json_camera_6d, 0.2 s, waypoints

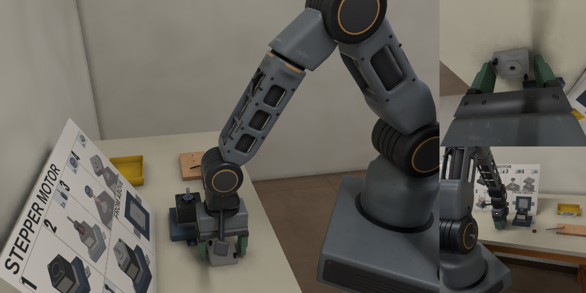R 5 211 750, 1 88 47, -99 9 -15, 73. Base. Camera 560, -1 -88 -47
{"arm": {"position": [0.005, 0.211, 0.750], "rotation": [0.170, 0.460, -0.871, -0.985, 0.088, -0.146], "gripper": 0.073}, "base": [0.000, 0.000, 0.000]}

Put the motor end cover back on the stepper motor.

{"arm": {"position": [0.005, 0.217, 0.754], "rotation": [0.170, 0.460, -0.871, -0.985, 0.086, -0.146], "gripper": 0.033}, "base": [0.000, 0.000, 0.000]}
